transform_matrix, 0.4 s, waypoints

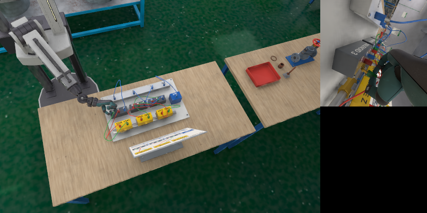R 627 373 900, 88 33 -34, -35 94 1, 0, tips 18 35 103, 19 59 105, 7 32 72, -8 29 65, -17 31 58. Base. Camera 1257 347 2276, -38 23 -90, 35 93 9
matrix: -0.322 -0.350 0.880 0.627 -0.107 0.937 0.333 0.373 -0.941 0.013 -0.339 0.900; gripper: 0.000; thumb: 0.018 0.035 0.103; index: 0.019 0.059 0.105; middle: 0.007 0.032 0.072; ring: -0.008 0.029 0.065; little: -0.017 0.031 0.058
base: 0.000 0.000 0.000

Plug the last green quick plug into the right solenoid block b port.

matrix: -0.323 -0.350 0.880 0.626 -0.108 0.937 0.333 0.372 -0.940 0.012 -0.340 0.892; thumb: 0.018 0.037 0.102; index: 0.020 0.056 0.103; ring: -0.008 0.029 0.063; little: -0.016 0.031 0.059
